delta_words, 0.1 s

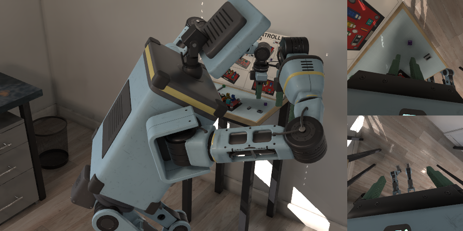R 351 655 1216, 0 100 0, 12 0 -99, 110. L 386 885 1808, 0 100 0, -6 0 -100, 26. Base. Camera 1757, 0 48 88, 100 0 0

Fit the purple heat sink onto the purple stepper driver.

R right 0 L right 30 down 12 near 6 ccw 8 B500500500
